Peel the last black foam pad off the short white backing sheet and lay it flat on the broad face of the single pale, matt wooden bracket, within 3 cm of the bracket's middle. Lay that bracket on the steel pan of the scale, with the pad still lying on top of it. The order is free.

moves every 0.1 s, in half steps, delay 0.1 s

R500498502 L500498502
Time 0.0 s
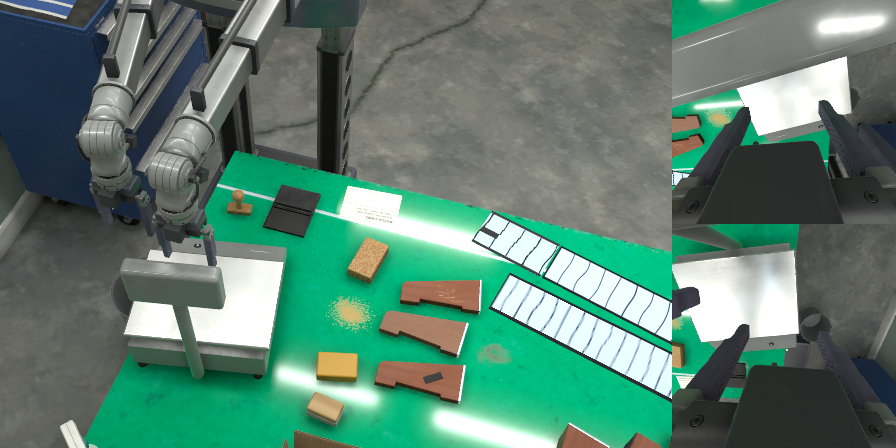C552 R412801480500600500404500530080e413738505 L444801461500600500404500530080e451738485

L518498502496496501500
L548496504489490504500
L581496505483486504500
L601492505478482506500
R519496506496496501500 L609490505476478505500
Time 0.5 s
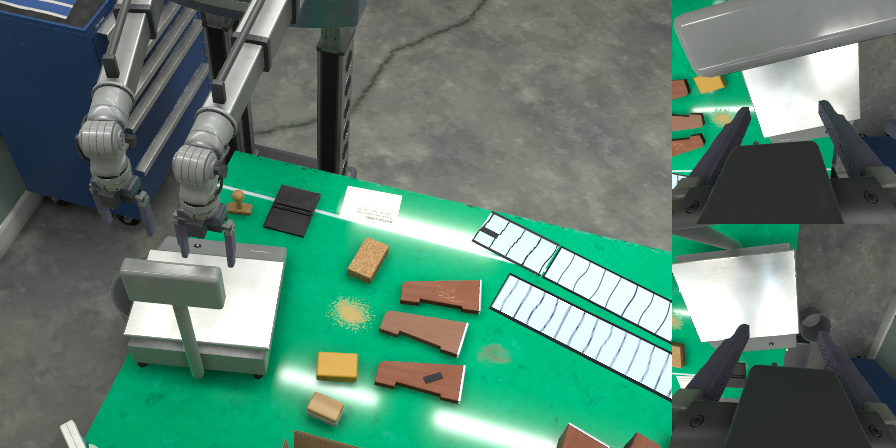C552 R412801480500600500404500530080e413738505 L455801461498600492403500523080e460738489

R549496510489488502500 L616488504474478505500
R580496517485480505500 L616486504473478502500
R600494519480476506500 L616482504473478500500
R612492522477472503500 L615480506473478500500
R616488523475472501500 L617478507474476498500
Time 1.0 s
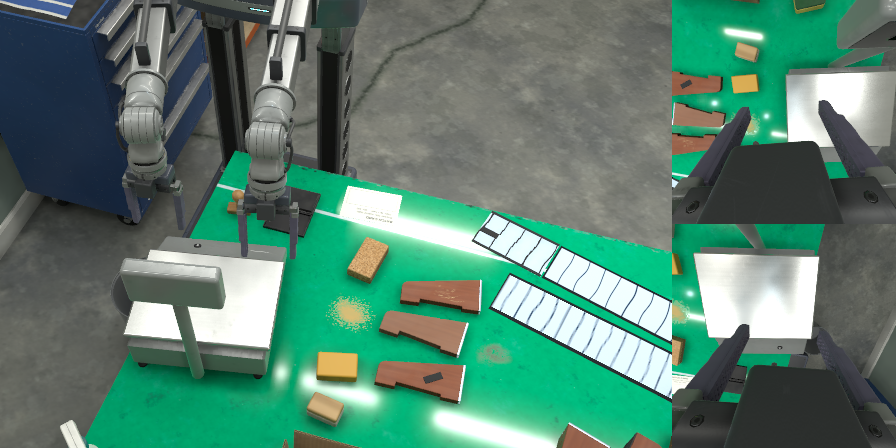C552 R429801483498599488401499516080e426738514 L484798462499595469400500503080e485738505

R616486523475472501500 L616476511476476499500
R616484521475472501500 L614474514476478497500
R616482521476470499500 L612474520476478497500
R616480523476470497500 L613474526478476495500
R616478523477472495500 L612474532480476496500
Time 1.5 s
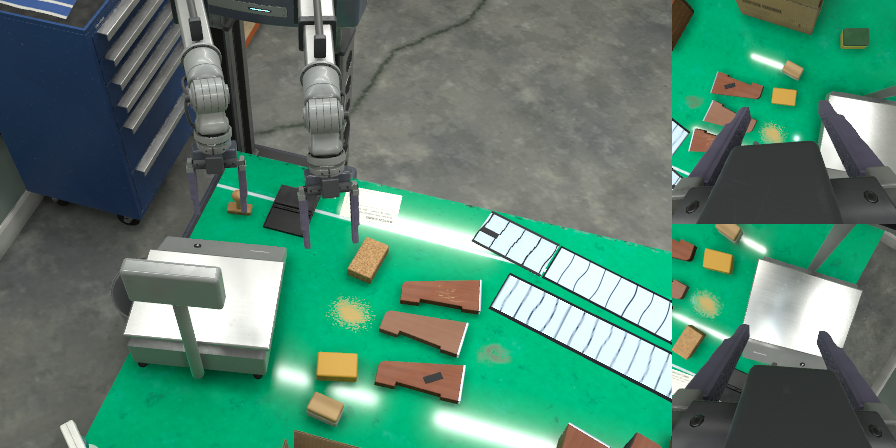C552 R459798488503594467400500490080e449738532 L514793465508586450401499483080e505738520

R618478523477472495500 L609474537481476494500
R620476522479470493500 L609476544483478494500
R620476522479470493500 L606476549485478493500
R618476521481470492500 L603478555487478493500
R620476523483470492500 L602480561489476494500
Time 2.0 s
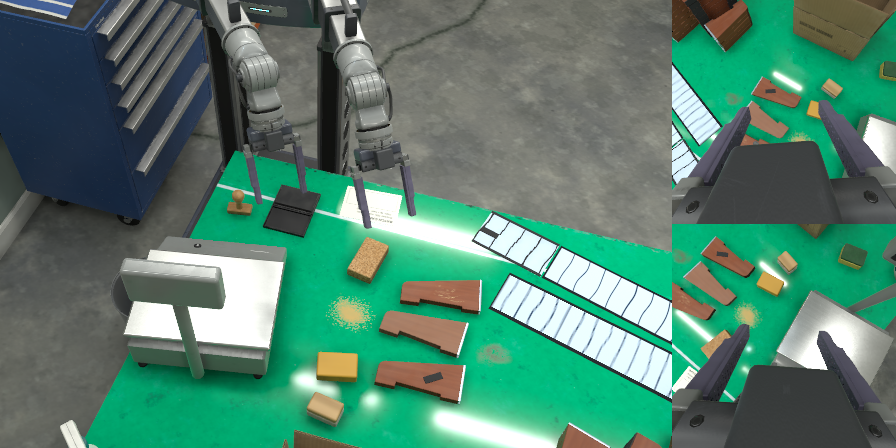C552 R490792494517586452406499465080e467738545 L542787476522578441407500464080e521738535

R618476523484470490500 L598482566491476496500
R620476522486470491500 L595482571491478496500
R618478521488470491500 L590484575493478494500
R620480522490470492500 L590488578495478495483
R620480522490470492500 L587490580497480497500
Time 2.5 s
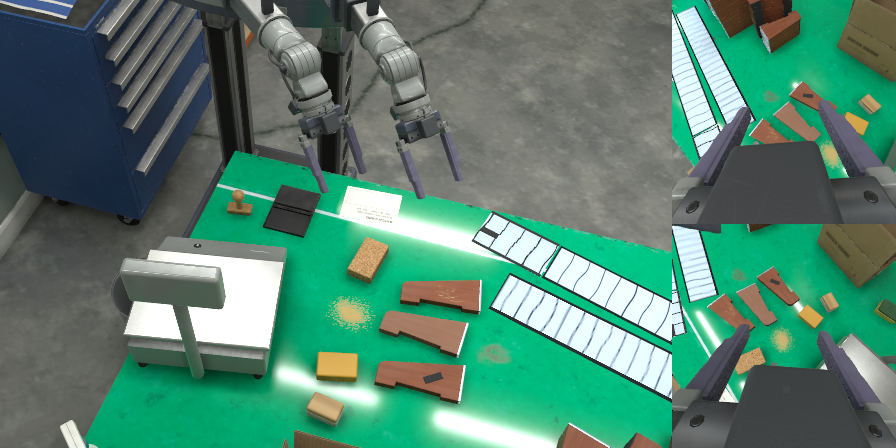C552 R521787499536578449418500442080e483738552 L567784493537572441415500447080e533738552

R620480523491470492500 L584490583497480497466
R620482523493470492500 L582490585497480497500
R620484522495468493500 L582492587499478496462
R618486521495470493500 L580492587499480496500
R618488521497470495500 L580492587498480498500
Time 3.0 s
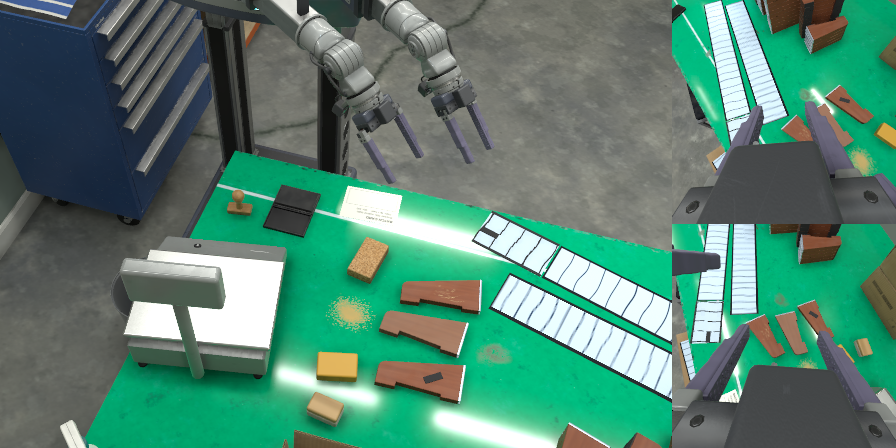C552 R552784505553572456436500423080e501738552 L588782514548570447426500433044e543738567

R618490523497470495500 L580492587498480498500
R620490523499468496500 L580492587498478498500
R620492522499470496500 L575492581498480498500
R618492521499470496500 L567492571498484498500
R618492521499470496500 L555494559498486498500
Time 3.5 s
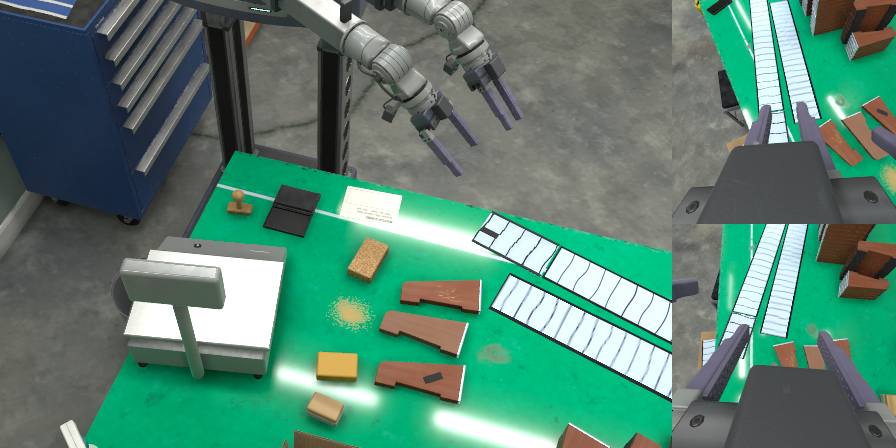C552 R582782510565570470458500409080e522738548 L609781536557568454438499421028e554738581

R616490521499470496500 L543494546500488498500
R608492519499472496500 L524494530500492498500
R596492518499476496500 L509496514
R579492515501480496500
R559492511500484498500
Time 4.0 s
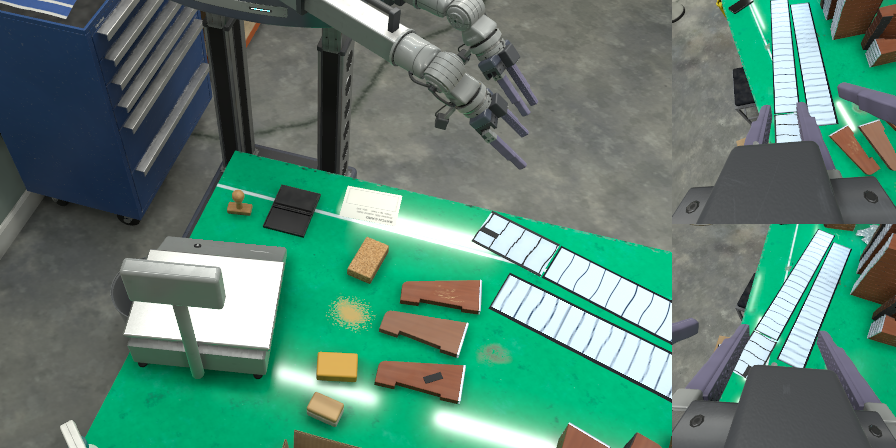C552 R611781515572568486481500402080e545738542 L617781544561567458444499417028e559738587

R536494506500490498500
R516494503
R502496502
hold
hold
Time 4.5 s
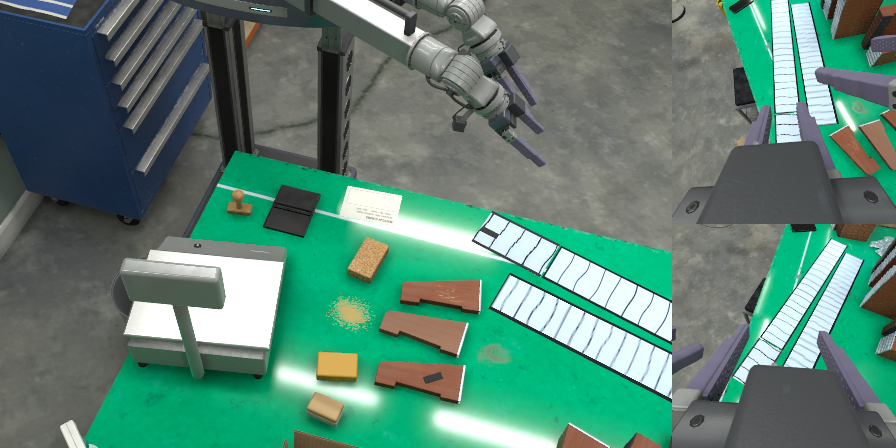C552 R617780517574567491487500401080e552738539 L617781544561567458444499417028e559738587

L498496500
hold
R496496499 L496496499
R494496499
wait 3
R498498500 L498498500
R498502500 L498502500
R498510500e502514500 L496510499e500514500
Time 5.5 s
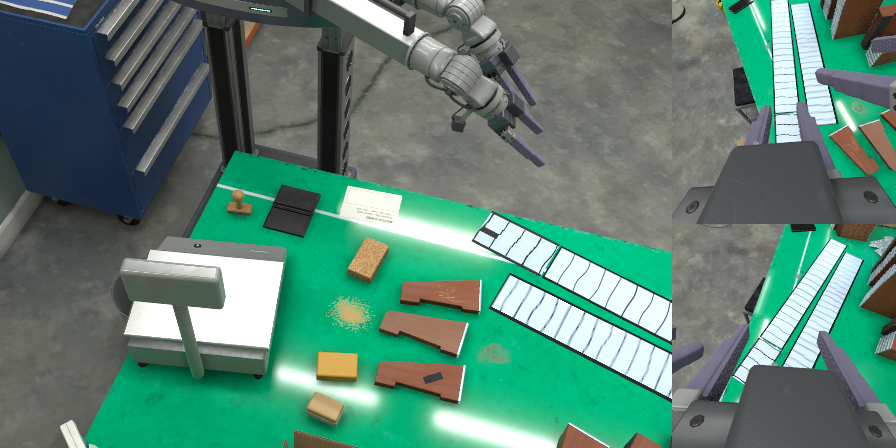C552 R617780516574567491487500401080e552738539 L616781544561567458444499417028e559738587

R498518502e500522500 L496518501e500522500
R498524502e500528500 L498524502e500528500
R498530500e500534500 L498530500e502534500
R498536500e502540500 L498536500e502540498
R498544500e502544500 L498544500e503544497
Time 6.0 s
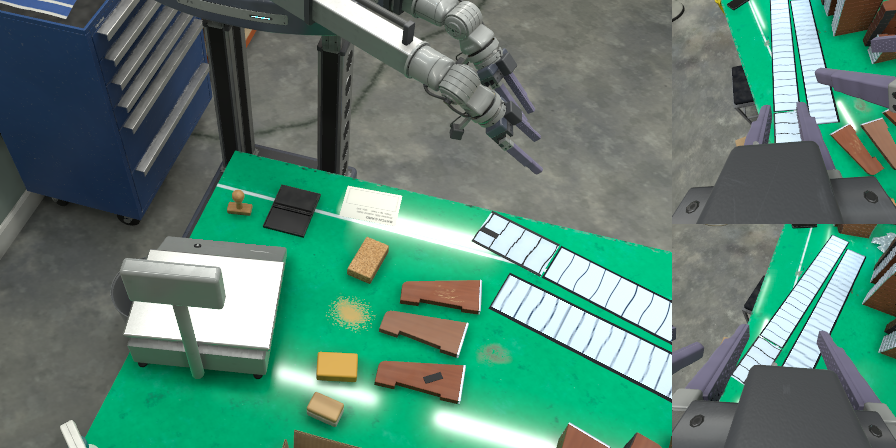C552 R617787516574567491487500401080e552744539 L616787544561567458444499417028e559744587

R498550500e504546499 L498550500e505546497
R498556500e506548499 L498556500e505548495
R498556502e506548499 L498556500e505548495
R498554502e504546501 L498552500e505546497
R496550501499500496500e502548500 L498548502e500548500
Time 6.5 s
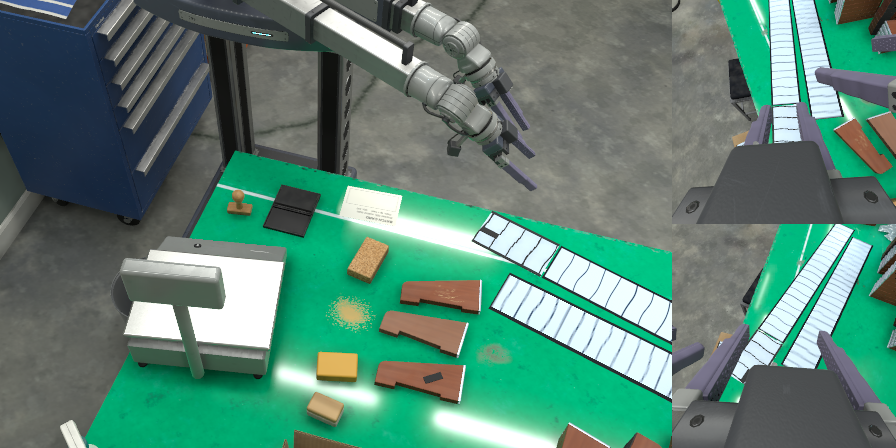C552 R617801516572568491487500401080e553758539 L616801544560568459444499417028e559758586

R496550499e502548500 L498550502e500548500
R498548500e500548498 L498550500e500548498
R498552500e504548499 L498552500e503548497
R498552500e504548499 L498552500e502548498
R498552500e502548498 L498552502e502548498
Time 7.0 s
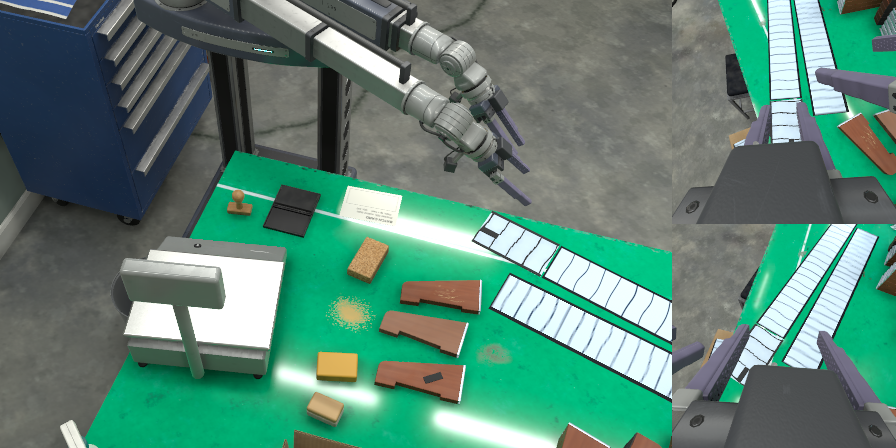C552 R617813516573568491487500401080e553768539 L616813544560568459444500417028e559768586

R498550500e502546498 L498550500e502546498
R498552502e502548498 L498552500e500548498
R498548502e502548500 L498548500e500548498
R498550500e502546500 L496548501e500546500
R498550500e502548498 L496550501e500548498
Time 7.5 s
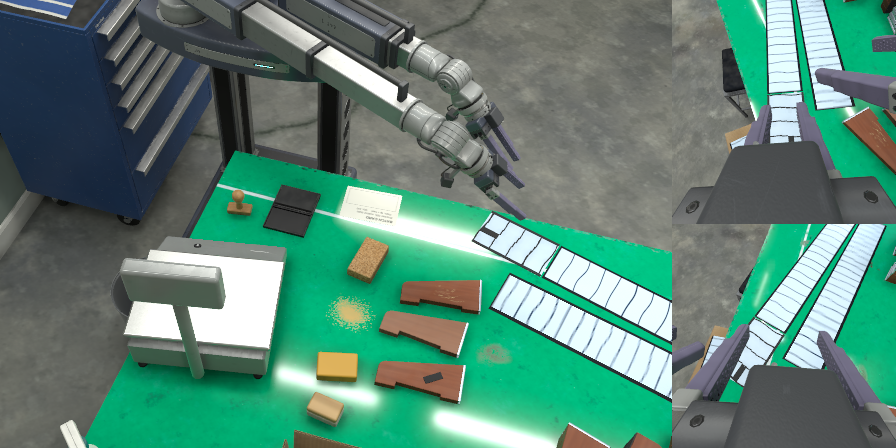C552 R617825517573568491487500401080e553781539 L616825544560568459444500417028e559781586

R498552500e502548498 L498552500e503548497
R498550500e500548498 L500550500e502548498
R498550500e502546498 L498548500e502546498
R498550500e502546498 L498550500e500546498
R498550502e502548500 L498550500e502548498
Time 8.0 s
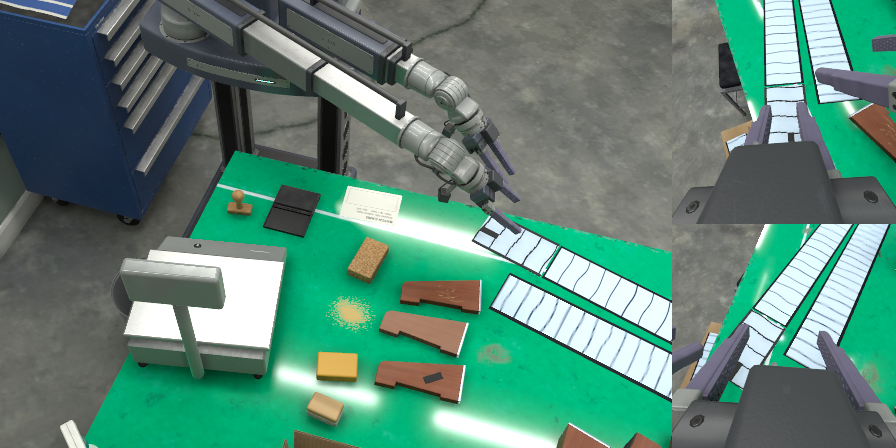C552 R617839516573568491487500401080e553796539 L616839544560568459444499417028e559796586

R498550502e502548500 L498550500e502548498
R498550500e502548498 L498550502e500548498
R498550500e502548498 L498550500e500548498
R498552500e502548498 L498550500e502548498
R498550500e502546498 L498548500e500546498
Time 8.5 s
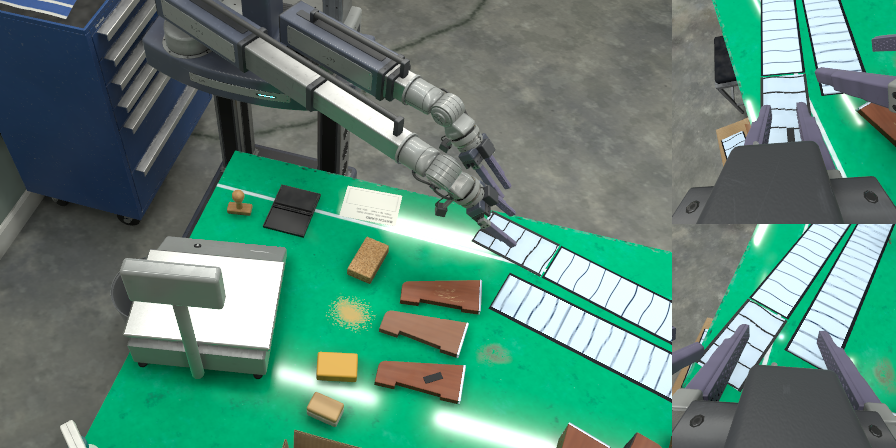C552 R617850516573568491487500401080e553806539 L616850544560568459444500417028e559806586

R498550500e502548498 L498550502e502548498
R498550500e502548500 L498550500e502548498
R498552500e502548498 L498552500e502548498
R498550500e502548500 L498550500e502548498
R498550502e502548500 L498550500e502548498
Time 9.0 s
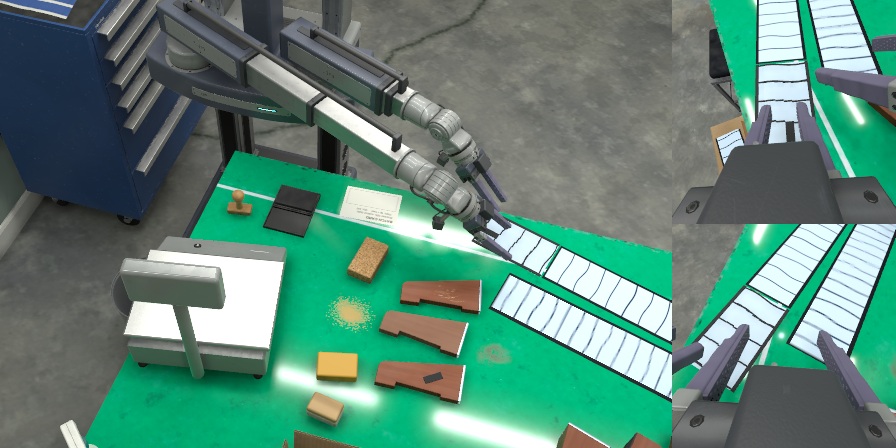C552 R617863516573568491487500401080e553818539 L616863544560568459444499417028e559818586

R498550502e502548500 L498550500e502548498
R498550500e502546498 L498550500e502546498
R498548500e500548498 L498546502e500548500
R498542500e498548500 L498540502e498548502
R498532500e496542501 L498534502e497542503
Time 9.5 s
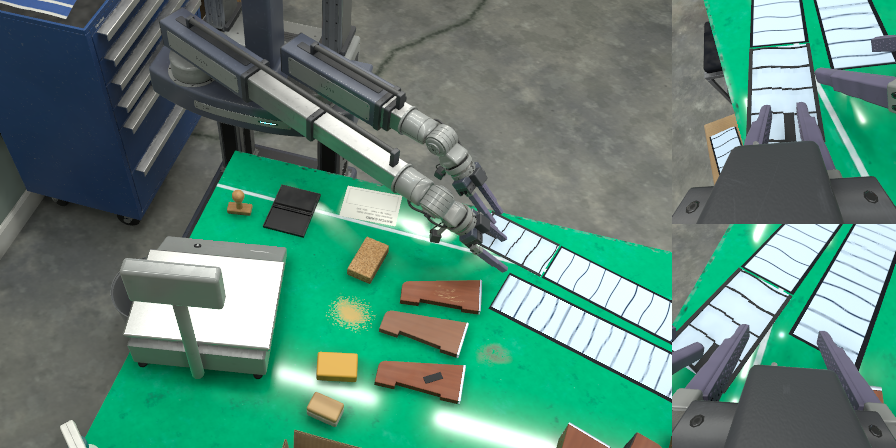C552 R617875516573568491487500401080e553831539 L616875544561568458444499417028e559831586

R498524500e498530500 L500526500e500530500
R498516500e500520500 L500516500e500520498
R498508500e502512500 L498508500e500512498
hold
hold
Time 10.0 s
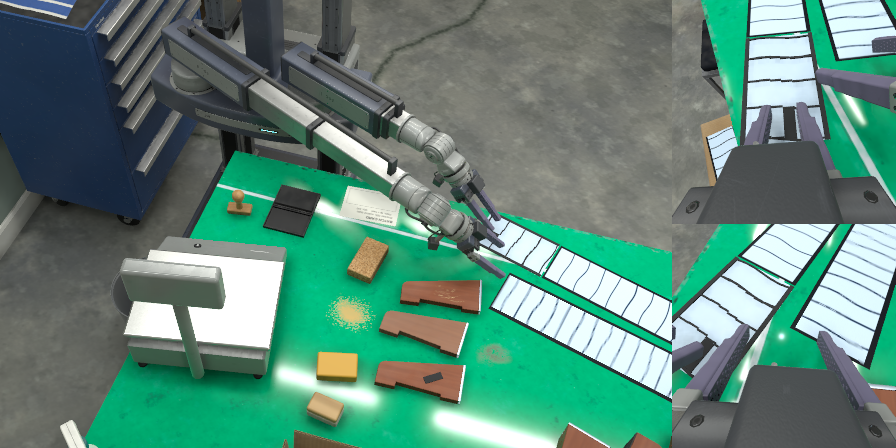C552 R617880516574567491487500401080e552838539 L616880544561567458444499417028e559838587

R500498502 L498498500
R499508506501500506500 L494508499505500505500
R500520510501500515500 L492518498508502510500
R500524510503500517500 L493522496509502514500
R498522508503502517500 L495522497509500514500
R497516503501502513500 L494516499508500510500
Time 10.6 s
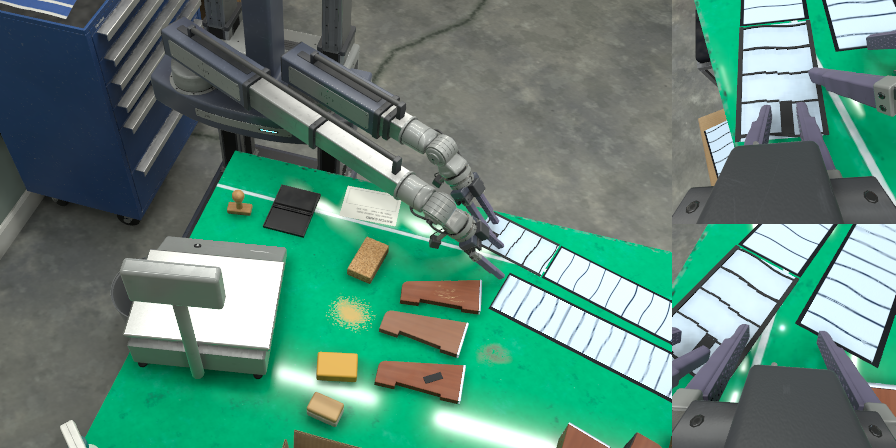C552 R617884518567573491487500401080e556838540 L615884544556573461443500418028e561838584

R498510502502500509500 L496510499507500508500
R498504502 L498504500
R500500500500500502500
R500500500
hold
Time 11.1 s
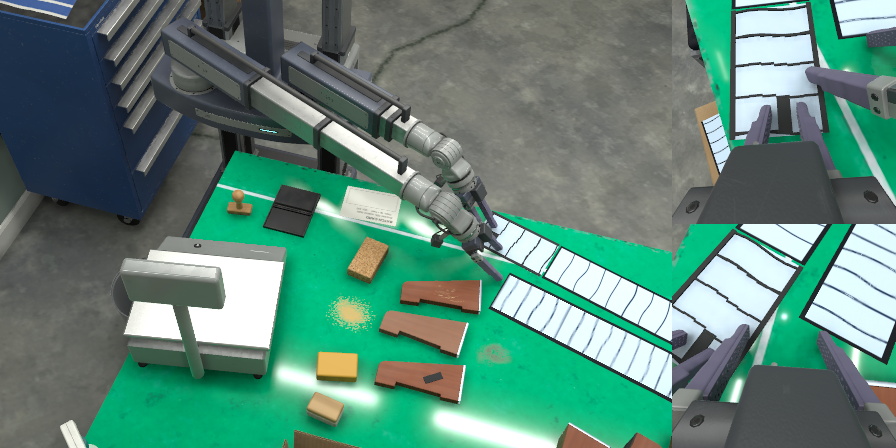C552 R617887518563577492487501401080e558838540 L615887543552577464443500418028e563838582

hold
hold
R498498500500500500500 L498498502500500502500
R498500500502500502500 L498500502502500502500
hold
hold
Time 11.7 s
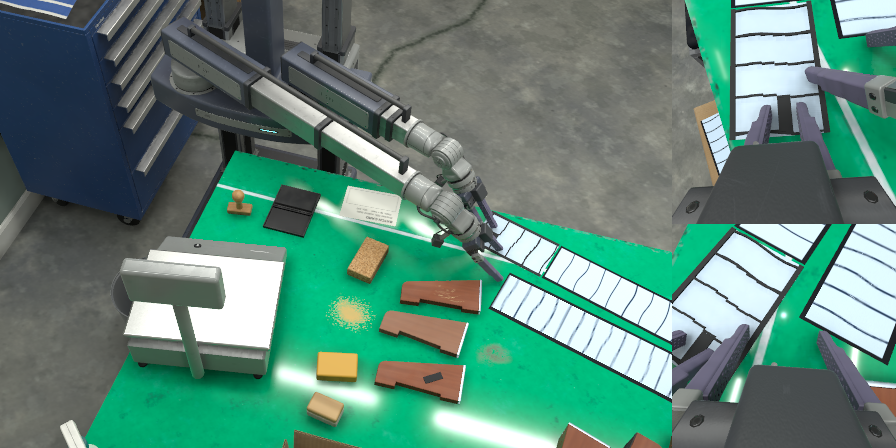C552 R617887518562578492486500401080e559838540 L615887543552578464443500418028e563838582

L498500500500500500496
hold
hold
L498500500500500500496
L498500500500500500496
L498500498500500500496
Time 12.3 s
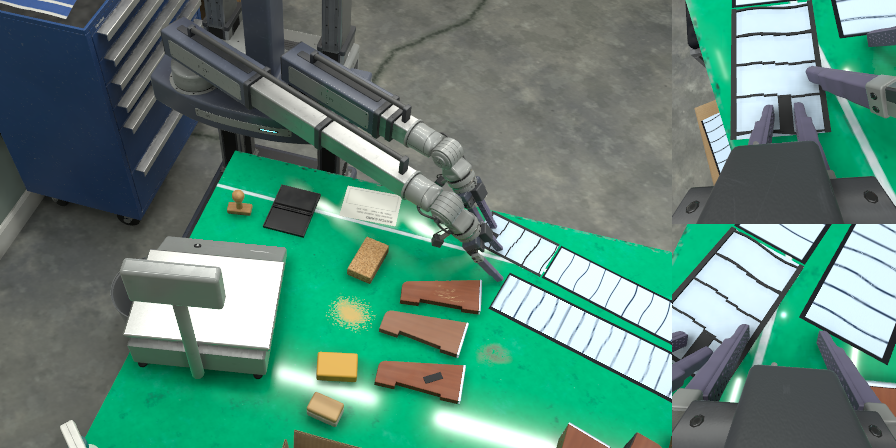C552 R617887518562578492486500401080e559838540 L615887544552578464443500418021e563838582

L498500498500500502496
L498500500500500502496
hold
L500500500502500500496
hold
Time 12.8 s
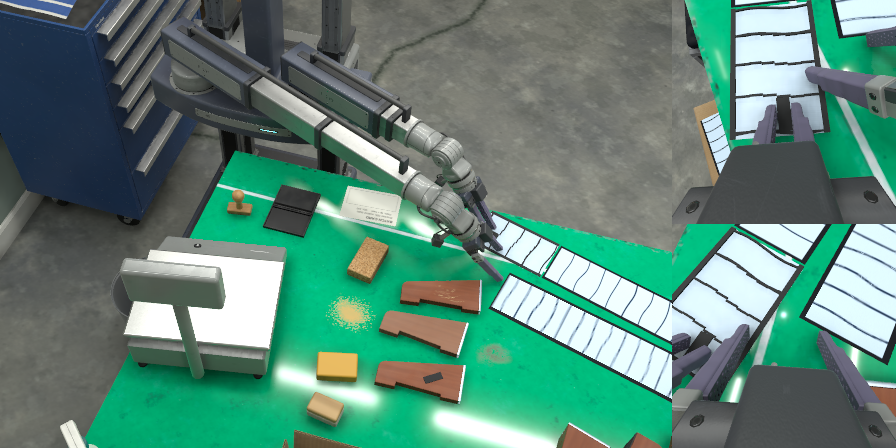C552 R617887518562578492486500401080e559838540 L615887543552578464443500418016e563838582

hold
L498498500500500500500
L498494500498500498500
L498488500497500495500
L498484500493500492500
L498480500492500490500
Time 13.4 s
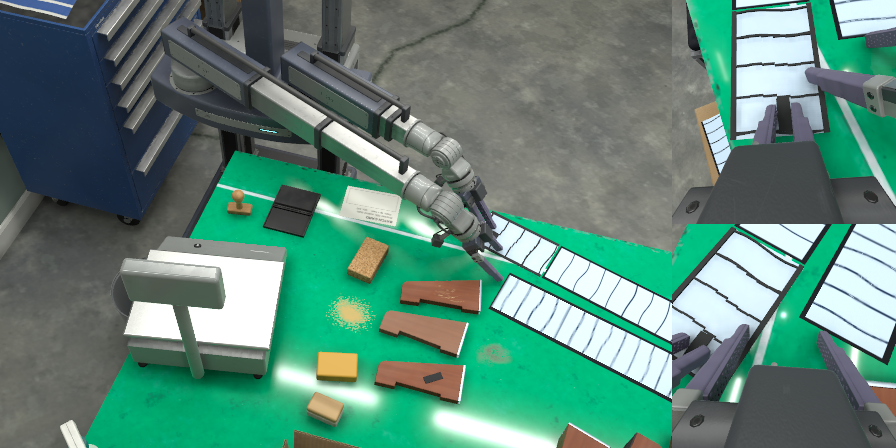C552 R617887518562578492486500401080e559838540 L615886543553576463443500418016e562838583

L498476500492500488500
L498474500493500486500
L503474497493500486500
L508476493492500488500
L506484493
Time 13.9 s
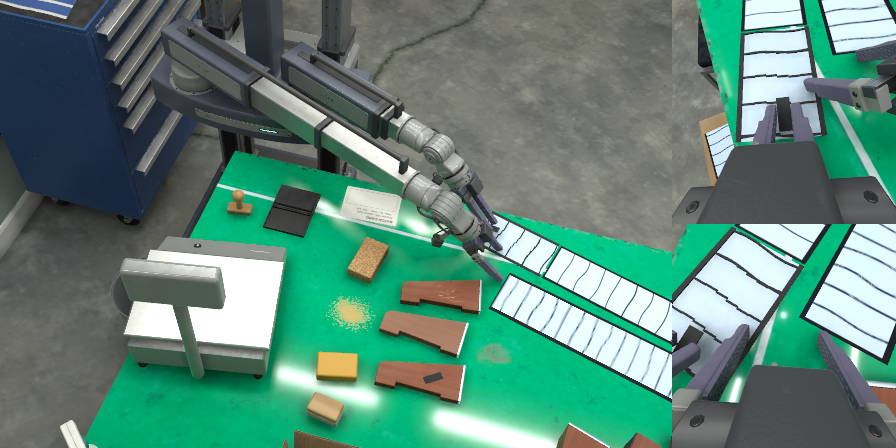C552 R617887518562578492486500401080e559838540 L615881543560568458443500418016e558838586

hold
hold
hold
R500484500498500489500
R494468499496500481500
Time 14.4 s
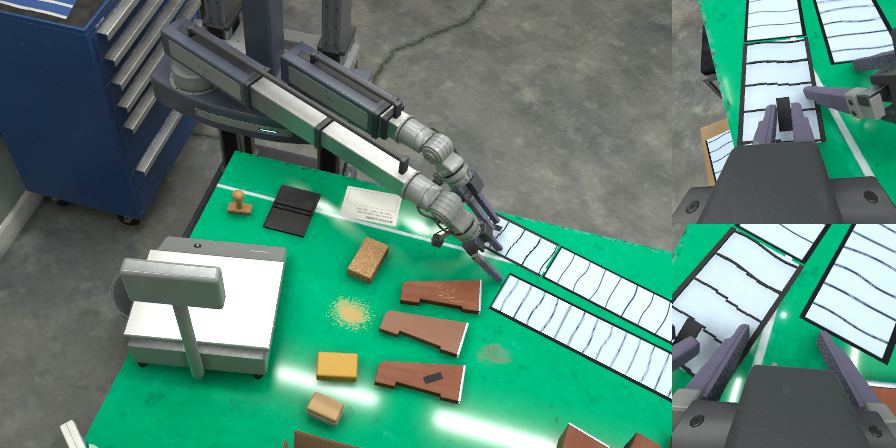C552 R617887518563577492487500401080e559838540 L616879542562565457443500418016e558838586

R473458494495506474500
R450456485497516475500
R429458479497524477500
R415464476496528481500
R403468473495530485500
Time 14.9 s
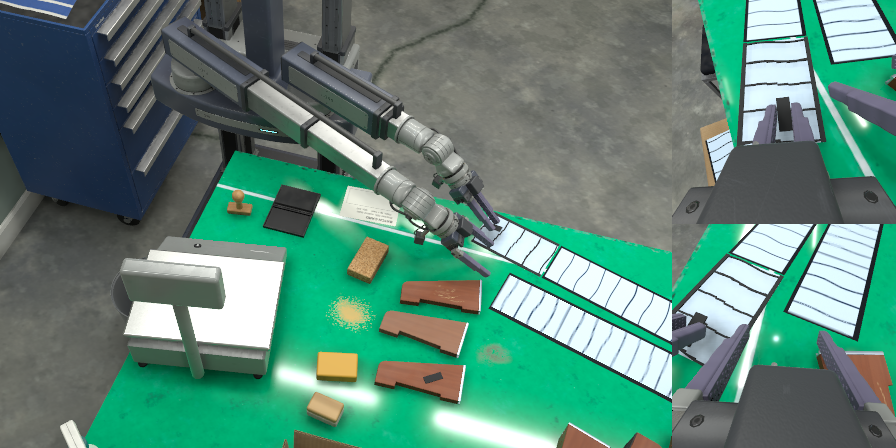C552 R607878515575563481475500403080e544838544 L616880542562566457443500418016e558838586

R400470472495530485500 L497496497
R395470474493532486500 L486492481498500498500
R393470475493532486500 L473488462497500497500
R390468481493532486500 L463488451497500495500
R387468484493530486500 L462488449497500495500
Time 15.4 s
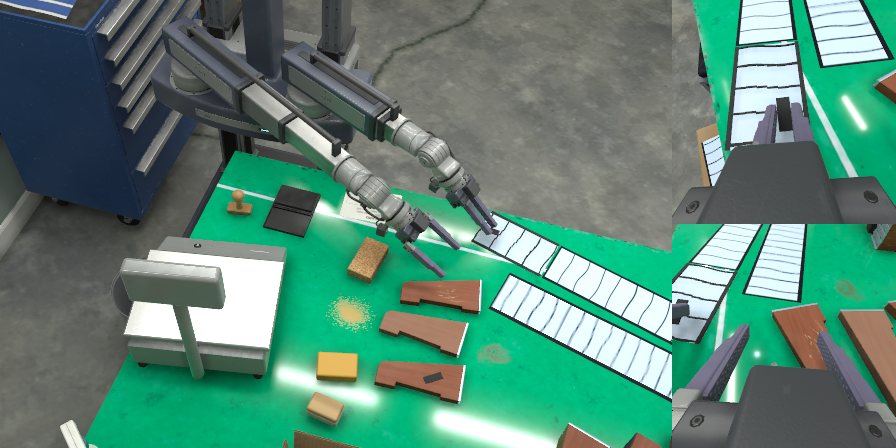C552 R578870508573551455447501415080e515838555 L612878536564564456443500418016e554838582

R386468490490528488500 L461488451497500495500
R383466493488528487500 L461490451497498497500
R384464498488526487500 L461492451498496498500
R385464502488524487500 L460494448498496498500
R384464506488522489500 L458494448498494500500
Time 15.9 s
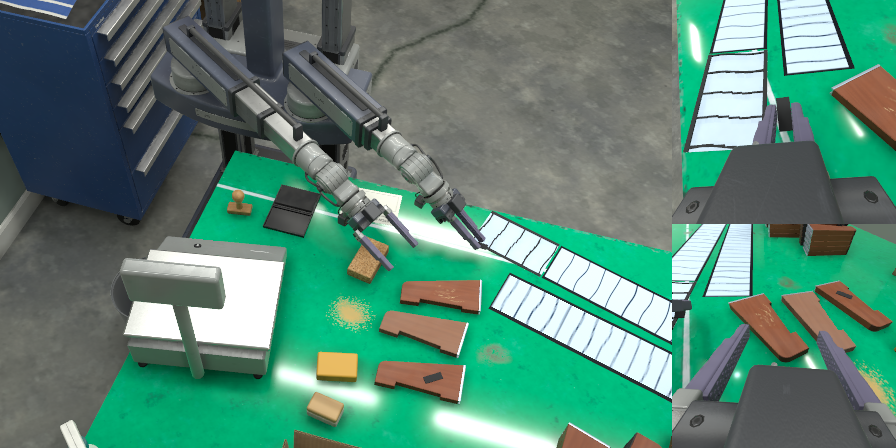C552 R552863507566539436431500428080e497838565 L603877525566561457445500416016e548838573

R381462509486520489500 L456496448498494500500
R381462509486520489500 L456496446500492500500
R383464510488520489500 L454496445500492500500
R381464509488520491500 L453496443500490500500
R380464507488520491500 L451498442500490500500
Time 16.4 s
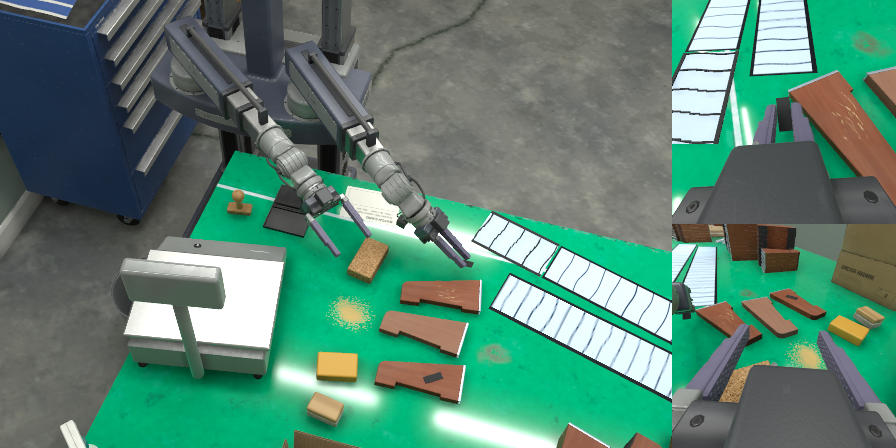C552 R522854509557526422419500441080e475838578 L592876511569560461451500413016e539838560

R378468505487520493500 L447498440500490500500
R378472498489522494500 L446498437500490500500
R377478492491522494500 L444498435500490500500
R381484485495520497500 L445500433500488500500
R390490481496518499500 L442500428500488500500
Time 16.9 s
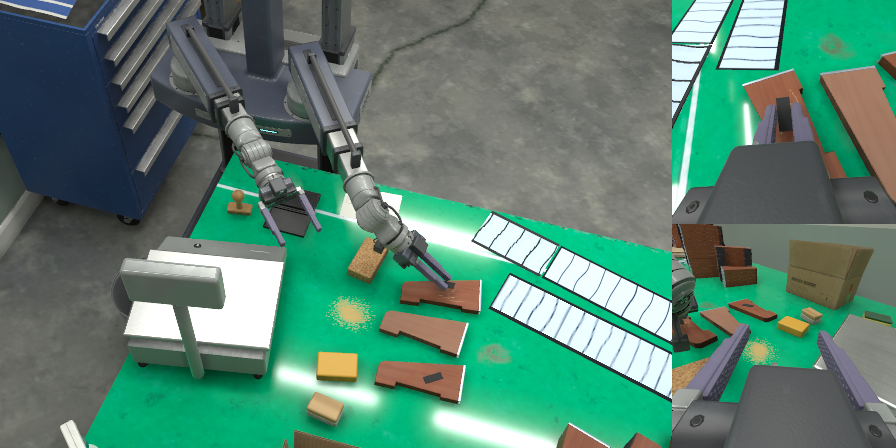C552 R489848509542515410409500458080e453838587 L578876494573560468460500408016e526838538

R402494479498518500500 L440500428500488500500
R420498481500514500500 L441500432500488500500
R440498485500510500500 L447500440500490500500
R465498491500506500500 L457498450500492500500
L469498463500494500500
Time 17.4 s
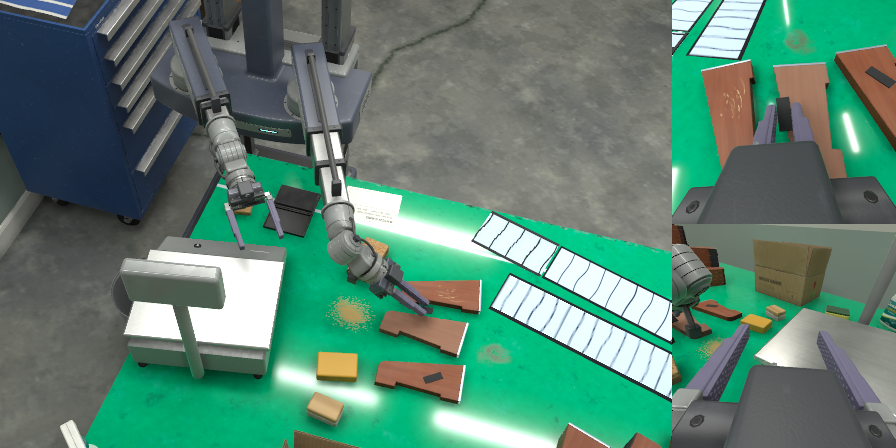C552 R472847505533514407406500467080e444838587 L565876478576561475469500405016e516838520

L482498478
hold
hold
L500498502
hold
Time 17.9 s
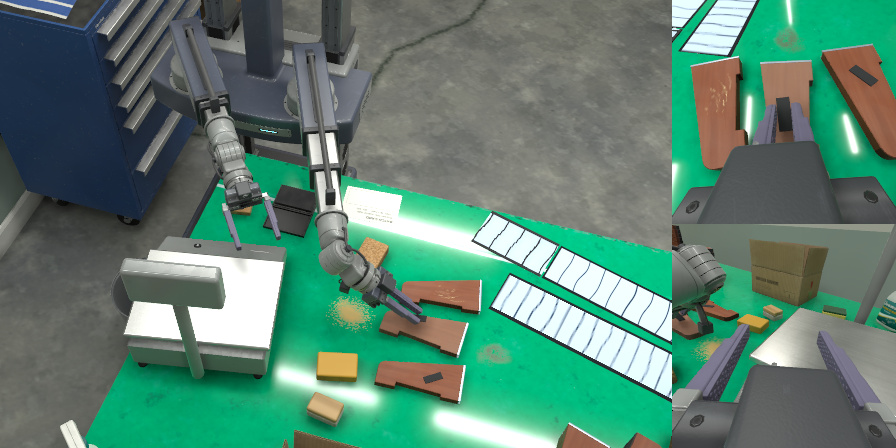C552 R471847504532514406405500468080e443838587 L562876474576561477471500404016e512838514

hold
hold
R500498502
R502498502
L500498502
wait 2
L500498500
L509506496501498504490
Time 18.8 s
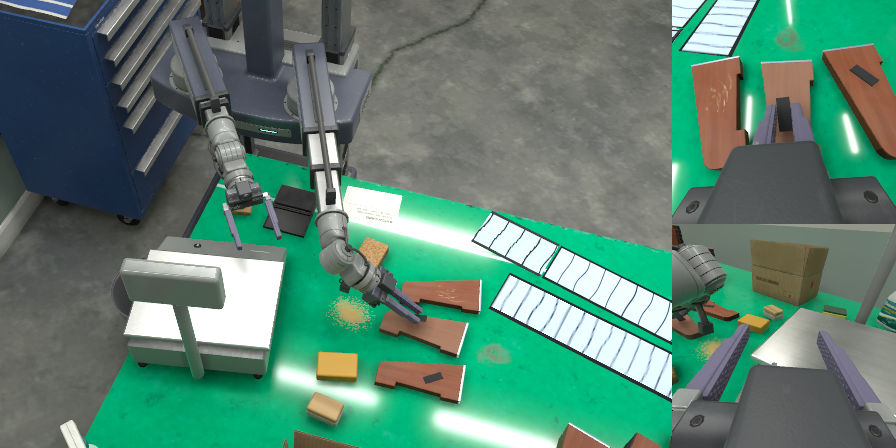C552 R472847505532514406405500468080e444838587 L562876475576561477471500404016e512838514

L523518487504498511500
L528526483505498515500
L519524490505500515500
L507516497502500511540
R498498502 L500506500501500506540
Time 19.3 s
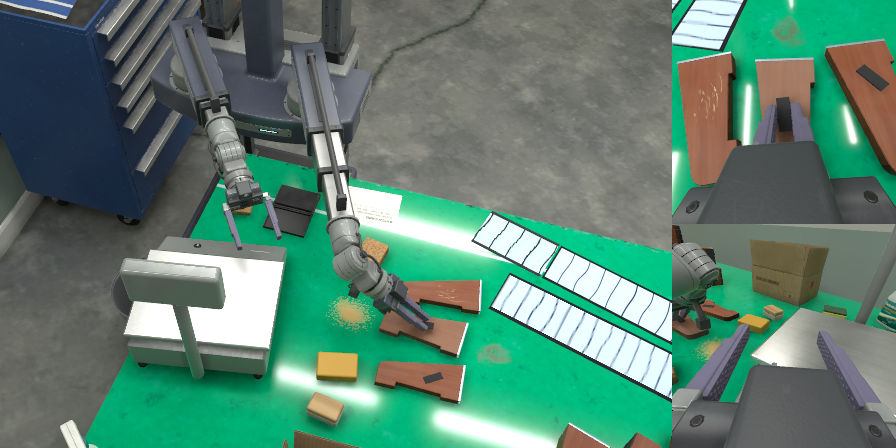C552 R472847505532514406405500468080e444838587 L567881472570568479472500404016e519838510

L498500500500500502540
L498498502500500500540
L498498502500500500540
L500498502500500500540
L500498500500500500540
